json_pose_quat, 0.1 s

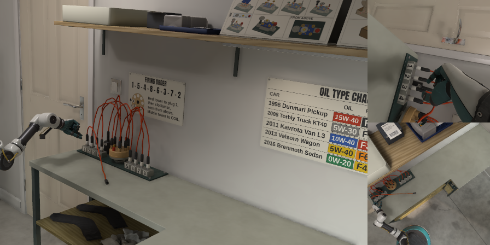R 606 -304 926, 47 -68 -56, 83 55 4, 14, tips 15 26 125, 15 68 126, 6 43 74, -10 40 66, -22 39 60. Base. Camera -1203 -1607 1595, 90 35 -25, 37 -93 6
{"arm": {"position": [0.606, -0.304, 0.926], "rotation": [0.419, 0.427, 0.774, -0.206], "gripper": 0.014, "thumb": [0.015, 0.026, 0.125], "index": [0.015, 0.068, 0.126], "middle": [0.006, 0.043, 0.074], "ring": [-0.010, 0.040, 0.066], "little": [-0.022, 0.039, 0.060]}, "base": [0.000, 0.000, 0.000]}

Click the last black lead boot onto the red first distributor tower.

{"arm": {"position": [0.593, -0.353, 0.921], "rotation": [0.395, 0.495, 0.736, -0.240], "index": [0.015, 0.067, 0.126], "middle": [0.006, 0.044, 0.074], "ring": [-0.010, 0.040, 0.065], "little": [-0.021, 0.039, 0.059]}}
